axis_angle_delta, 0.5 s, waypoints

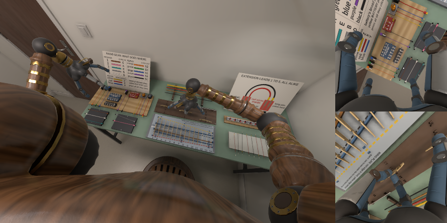R 564 -6 880, 0 0 -100, 100 6 0, 0, tips 0 -9 179, 133 0 167, 0 10 179, -132 0 168. L 520 633 1062, 21 -27 -94, -37 -91 18, 195, tips 0 110 179, 110 0 179, 0 -110 179, -110 0 179. Base. Camera 101 21 1635, 48 13 -87, 25 -97 0

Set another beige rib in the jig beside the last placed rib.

right position: -6.7 -5.9 1.0; rotation: 0.00 0.01 1.00 33.8; thumb: 0.0 0.4 -0.2; index: 0.0 0.0 0.0; middle: 0.0 -0.6 -0.3; ring: 0.0 0.0 0.0
left position: 0.0 0.0 0.0; rotation: 0.66 -0.42 -0.62 0.4
base: 0.1 0.0 0.1
